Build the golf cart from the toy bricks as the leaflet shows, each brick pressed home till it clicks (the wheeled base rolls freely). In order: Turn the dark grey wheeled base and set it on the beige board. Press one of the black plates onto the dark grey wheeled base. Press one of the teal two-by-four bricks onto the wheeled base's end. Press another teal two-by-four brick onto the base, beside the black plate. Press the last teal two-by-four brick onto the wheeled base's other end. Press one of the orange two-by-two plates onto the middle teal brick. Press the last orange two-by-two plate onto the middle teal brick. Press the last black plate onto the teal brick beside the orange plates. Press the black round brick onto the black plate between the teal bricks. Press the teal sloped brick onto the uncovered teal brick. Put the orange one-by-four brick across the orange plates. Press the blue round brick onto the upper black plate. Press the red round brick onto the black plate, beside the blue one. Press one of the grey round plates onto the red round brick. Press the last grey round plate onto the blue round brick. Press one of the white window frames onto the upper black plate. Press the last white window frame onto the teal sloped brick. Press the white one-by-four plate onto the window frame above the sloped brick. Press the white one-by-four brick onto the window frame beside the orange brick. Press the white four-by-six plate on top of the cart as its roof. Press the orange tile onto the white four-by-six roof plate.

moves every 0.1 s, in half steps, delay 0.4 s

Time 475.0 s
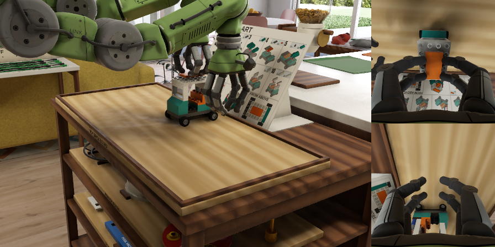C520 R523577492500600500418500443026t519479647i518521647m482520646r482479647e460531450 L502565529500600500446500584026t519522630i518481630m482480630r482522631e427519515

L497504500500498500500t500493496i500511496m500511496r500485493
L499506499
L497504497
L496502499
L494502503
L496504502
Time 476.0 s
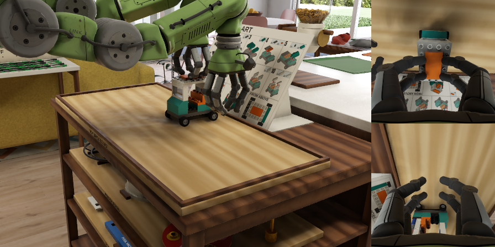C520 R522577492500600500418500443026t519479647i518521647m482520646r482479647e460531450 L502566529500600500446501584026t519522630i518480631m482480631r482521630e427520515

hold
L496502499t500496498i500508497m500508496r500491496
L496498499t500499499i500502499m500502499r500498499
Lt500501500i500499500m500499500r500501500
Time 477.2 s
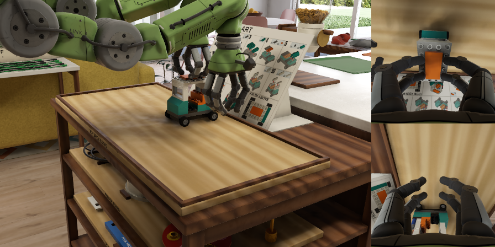C520 R522577492500600500418500443026t519479647i518521647m482520646r482479647e460531450 L501566529500600500446500584034t519526630i518476631m482476631r482525630e427519515

Lt499500500
Lt499495500i500503500m500503500r500497500
Lt500490500i500508500m500509500r500492500
L497496500t500488500i500512500m500512500r500488500
L497500500t500491500i500512500m500511500r500489500
L497506500t500495500i500505500m500506499r500495500
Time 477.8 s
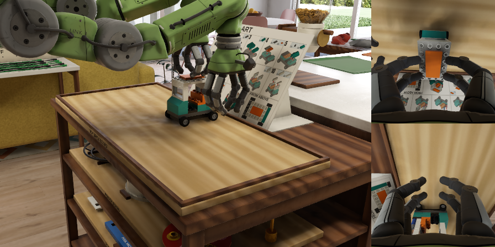C520 R522577492500600500418500443026t519479647i518521647m482520646r482479647e460531450 L502565529500600500446500584042t519529631i518471631m482471631r482529630e427519515

L494516500t500505500m500502499
L493522499t500501498i500508496m500509496r500492496
L490528499t500494495i500518490m500518490r500482490
L490534499t500486492i500525485m500525485r500475485
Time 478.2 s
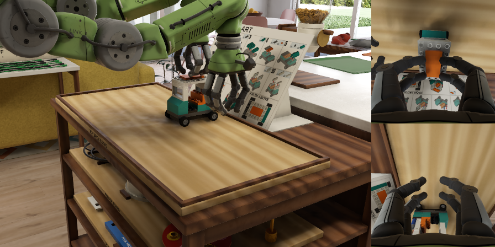C520 R522577492500600500418500443026t519479647i518521647m482520646r482479647e460531450 L502565529500600500446500584020t518517631i518481631m482481631r482519631e427519515

L492536500t500487495i500518491m500517491r500482491
L493534499t500495501i500504500m500508498r500491497
L491532498t500499503i500500502m500504501r500496500
L491530498t500501504i500497503m500501502r500499502
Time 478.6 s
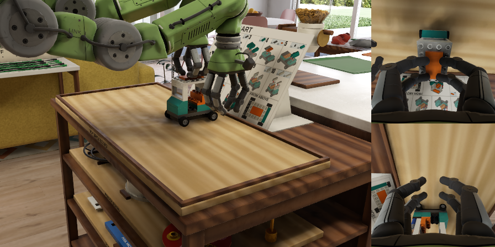C520 R522577492500600500418500443026t519479647i518521647m482520646r482479647e460531450 L501567529501600500446501584011t518517627i518490626m482490626r482510627e426520515

L496514499t500502504i500495504m500498503r500502503
L500496500t500503505i500493505m500496504r500504504
L501494501i500493505r500505504
L499496501t500503503i500494503m500496503r500505503
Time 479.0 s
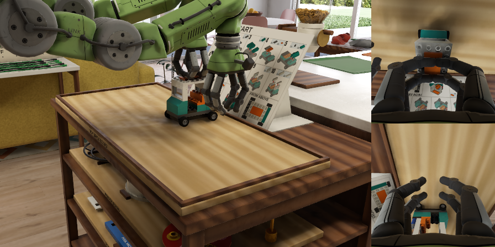C520 R522577492500600500418500443026t519479647i518521647m482520646r482479647e460531450 L501568529502600500446501584000t518510624i518497624m482494624r482506625e426522515

Li500495502m500496502r500504502
Lt500502502i500496502m500496502
Li500497502r500503502
Lt500502501
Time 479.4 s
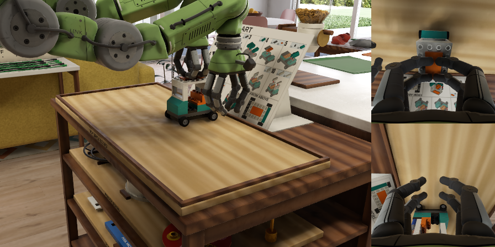C520 R523577492500600500418500443026t519479647i518521647m482520646r482479647e460531450 L502567529500600500446500584004t518511628i518492628m482491627r482509628e427520515

Li500498501m500498501
hold
Lt500501501r500502501
Li500498501
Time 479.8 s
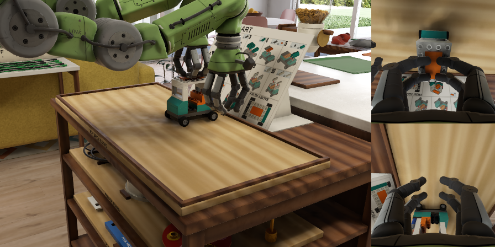C520 R522577492500600500418500443026t519479647i518521647m482520646r482479647e460531450 L501567529500600500446500584009t518513629i518488629m482488629r482512629e427520515

L496502499
L497498500
L497492500
L497498500
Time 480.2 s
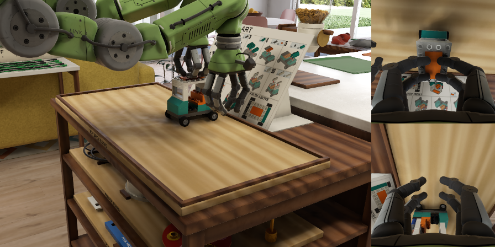C520 R522577492500600500418500443026t519479647i518521647m482520646r482479647e460531450 L502567529500600500446500584010t518514629i518488629m482487629r482512630e427520515

L496514499i500499501m500499501
L493524499
L491524498t500501501i500498501r500501501
L499498501500500500500m500498501
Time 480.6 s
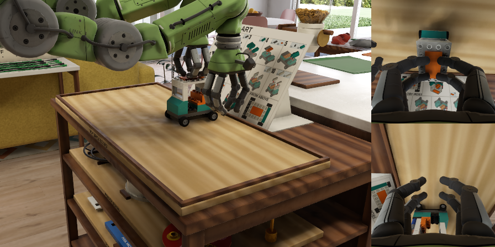C520 R522577492500600500418500443026t519479647i518521647m482520646r482479647e460531450 L502566529500600500446500584012t518514630i518486630m482486630r482514630e427520515

Li500498502
Lm500498501r500502501
Lm500500501r500501500
L494500497
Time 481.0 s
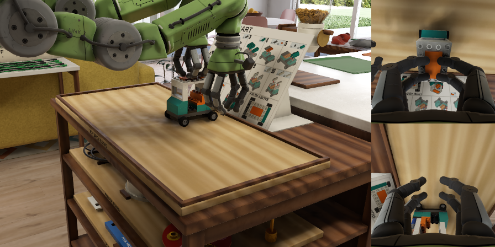C520 R522576492500600500418500443026t519479647i518521647m482520646r482479647e460531450 L501567529501600500445501584012t518514629i518486629m482486630r482514629e426521515

hold
hold
Lm500500499
hold
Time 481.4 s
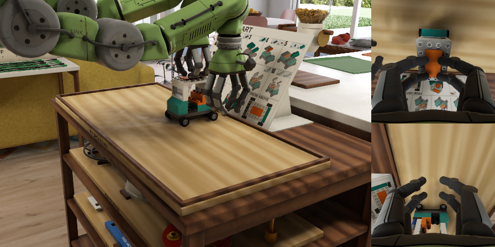C520 R523577492500600500418500443026t519479647i518521647m482520646r482479647e460531450 L502567529501600500445501584014t518515630i518485630m482485631r482515630e427520515

hold
hold
hold
L494500497501500501500t500503501i500497500m500497501r500502500
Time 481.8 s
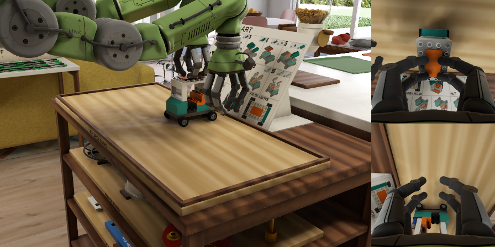C520 R522577492500600500418500443026t519479647i518521647m482520646r482479647e460531450 L502567529501600500446501584014t518515631i518485631m482485631r482515630e427520515

L493498496t500508501i500492500m500493501r500507500
L493498496t500510500i500491500
L494494500t500509501i500494500m500495500r500505500
L492482506t500506500i500499500
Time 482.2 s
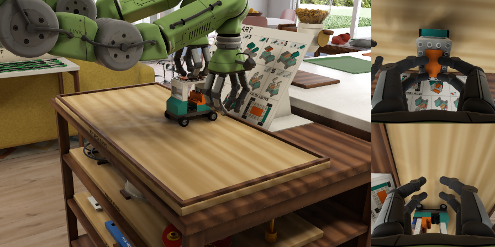C520 R522577492500600500418500443026t519479647i518521647m482520646r482479647e460531450 L502567529501600500446501584014t518515630i518485631m482485630r482515630e427520515

L484470515t500499500
L460482534t500497499
L440502554t500496500
L429518565t500498500
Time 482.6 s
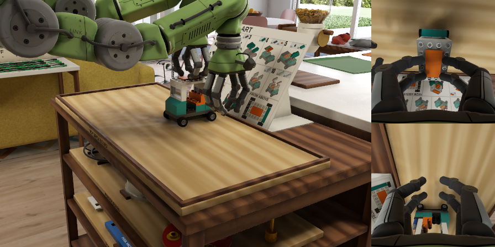C520 R522577492500600500418500443026t519479647i518521647m482520646r482479647e460531450 L501566529500600500446500584031t518524631i518477631m482479631r482521631e426520515

L429524568
L431528570
L431528567
L433530564
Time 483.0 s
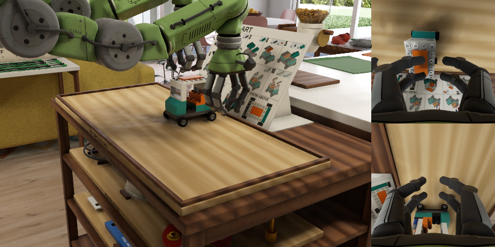C520 R523577492500600500418500443026t519479647i518521647m482520646r482479647e460531450 L494564535501600500445500584029t518523631i518478631m482478631r482522631e421521517

L439530558
L455532543
L473530524
L488520508
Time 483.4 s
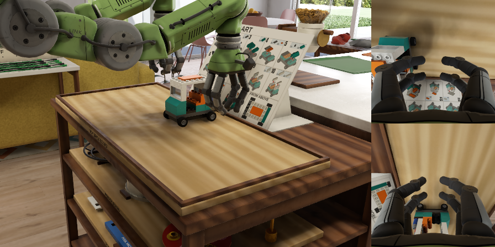C520 R522577492500600500418500443026t519479647i518521647m482520646r482479647e460531450 L480569550501600500446500584028t518522631i518478631m482478631r482522631e410527522

hold
hold
hold
hold
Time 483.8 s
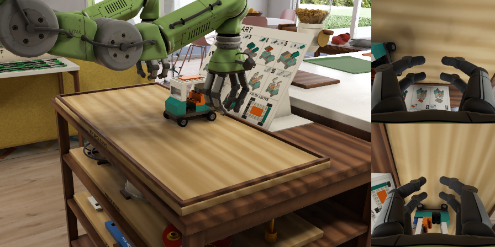C520 R522577492500600500418500443026t519479647i518521647m482520646r482479647e460531450 L470576559501600500446500584028t518522631i518478631m482478631r482522631e403532524

hold
hold
hold
hold
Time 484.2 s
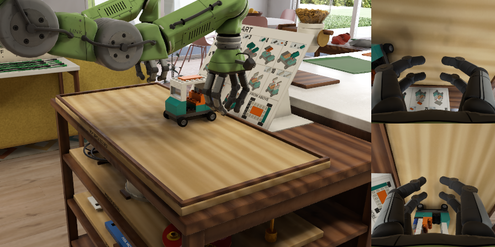C520 R522577492500600500418500443026t519479647i518521647m482520646r482479647e460531450 L470577560500600500446500584028t518522631i518478631m482478631r482522631e403532524

hold
hold
hold
hold
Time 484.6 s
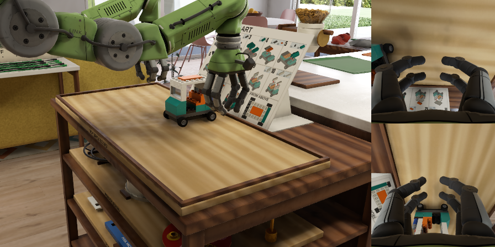C520 R522577492500600500418500443026t519479647i518521647m482520646r482479647e460531450 L470577560500600500446500584028t518522631i518478631m482478631r482522631e403532524

hold
hold
hold
hold
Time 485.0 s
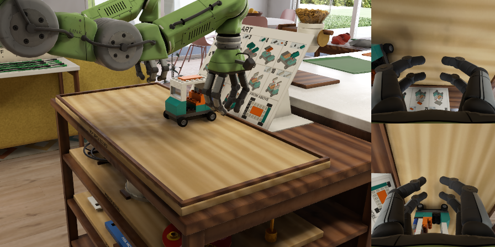C520 R522577492500600500418500443026t519479647i518521647m482520646r482479647e460531450 L470577560500600500446500584028t518522631i518478631m482478631r482522631e403532524

done
